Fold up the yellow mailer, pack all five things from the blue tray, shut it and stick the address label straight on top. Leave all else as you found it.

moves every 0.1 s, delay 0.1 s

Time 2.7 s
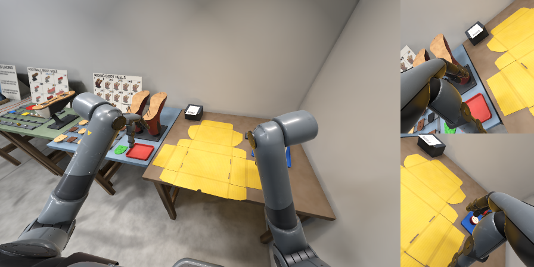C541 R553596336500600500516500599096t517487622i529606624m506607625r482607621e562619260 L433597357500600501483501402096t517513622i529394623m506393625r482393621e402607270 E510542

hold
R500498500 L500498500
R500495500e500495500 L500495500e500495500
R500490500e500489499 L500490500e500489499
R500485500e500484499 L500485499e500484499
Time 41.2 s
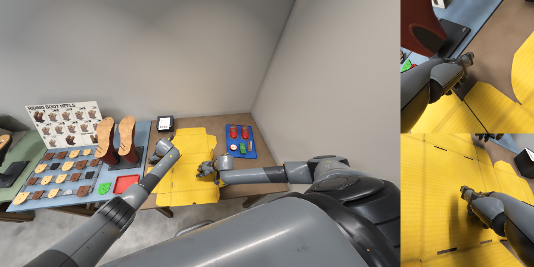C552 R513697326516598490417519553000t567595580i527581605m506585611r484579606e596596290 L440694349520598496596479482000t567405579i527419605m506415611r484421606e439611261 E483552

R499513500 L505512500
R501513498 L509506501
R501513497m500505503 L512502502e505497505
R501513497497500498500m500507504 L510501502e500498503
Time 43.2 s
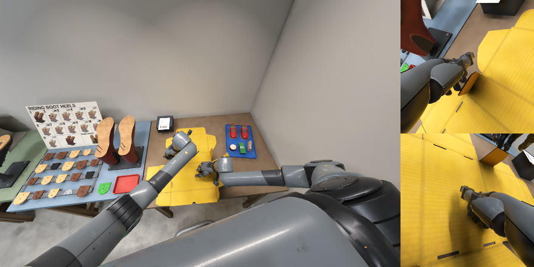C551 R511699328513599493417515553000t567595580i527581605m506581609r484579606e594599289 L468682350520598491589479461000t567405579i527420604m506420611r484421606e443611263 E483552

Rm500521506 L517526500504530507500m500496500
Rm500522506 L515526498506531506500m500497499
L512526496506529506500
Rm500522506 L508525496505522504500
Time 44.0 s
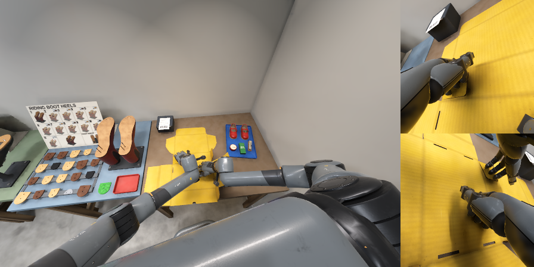C551 R512699328513599493417515553000t567595580i527581605m506582609r484579606e594599289 L476698347501600498554498416000t567405579i527419605m506416609r484421606e442614259 E483552

L493469503497491497500
L484459506497485497500m500500501
Rm500524505 L475459506496479497500
L468464504496475497500
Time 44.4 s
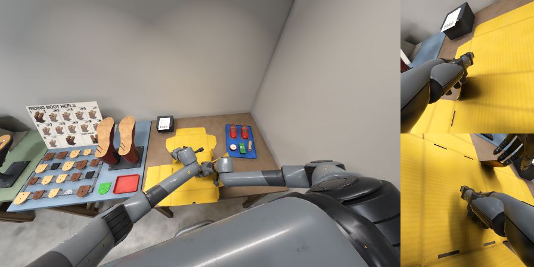C551 R512699328513599493417515553000t567595580i527581605m506582608r484579606e594599289 L472684348505600495567493426000t567405579i527419605m506415611r484421606e437614258 E483552

L464472498496474497500
L463485480497476497500m500500499e486507482
L465497461497479497500e481513466
L469503452498481497500e484514458
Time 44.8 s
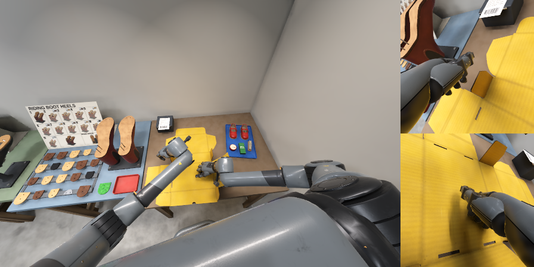C551 R512699327513599493417515553000t567595580i527581605m506582608r484579606e594599288 L456674338513599495590486459000t567405579i527419605m506415611r484421606e430617250 E483552

Rm500523506 L475505450498482497500e493514453
L479508445498487498500e495512447
L482511440498492499500e491507441
L486516441498495498500e489501444
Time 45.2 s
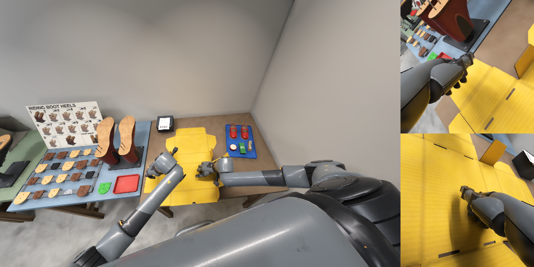C551 R512699328513599493417515553000t567595580i527581605m506583608r484579606e594599288 L447676314518598497596482477000t567405579i527419605m506415610r484421606e426622227 E483552

L489522447498495498500e491497450
L492532467499496499500
L496538486499498499500
L498527497
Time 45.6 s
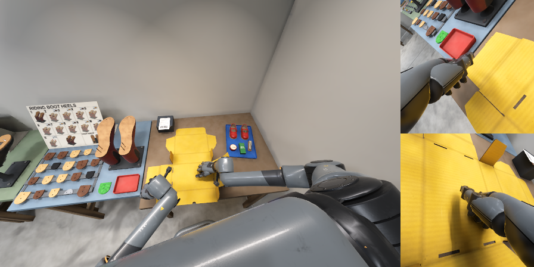C551 R512699328513599493417515553000t567595580i527581605m506583608r484579606e594599289 L445689298520598497596479482000t567405579i527419605m506415610r484421606e425621213 E483552

L499510502499499500500
hold
hold
Rm500522506
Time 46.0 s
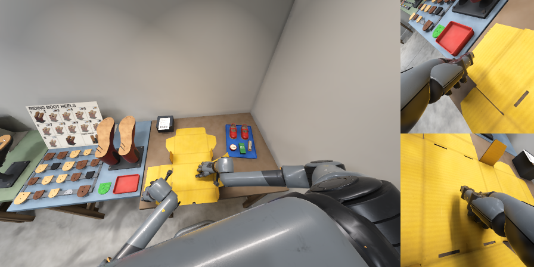C551 R512699328513599493417515553000t567595580i527581605m506583608r484579606e594599289 L444691297520598497596479483000t567405579i527419605m506415610r484421606e426621213 E483552

hold
L498501503
L497502505
hold
hold
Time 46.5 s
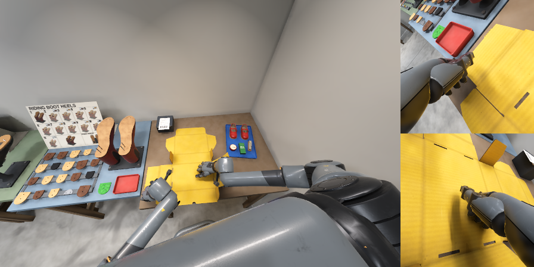C551 R512699328513599493417515553000t567595580i527581605m506582608r484579606e594599289 L444692298520598497596479483000t567405579i527419605m506415610r484421606e425621213 E483552

Rm500522506
hold
L499503502
L500510502
L500519501
L501519502500501500500
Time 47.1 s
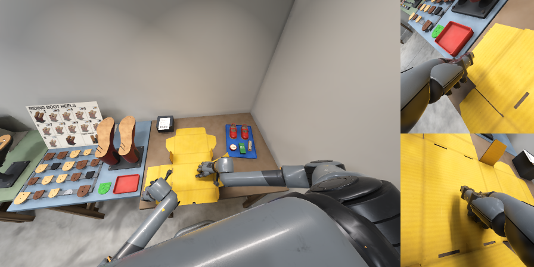C551 R512699328513599493417515553000t567595580i527581605m506583608r484579606e594599289 L444694298520598496596479483000t567405579i527419605m506415610r484421606e426622214 E483552

Rm500521506 L504513502
L508507503
L511503503
L509502503
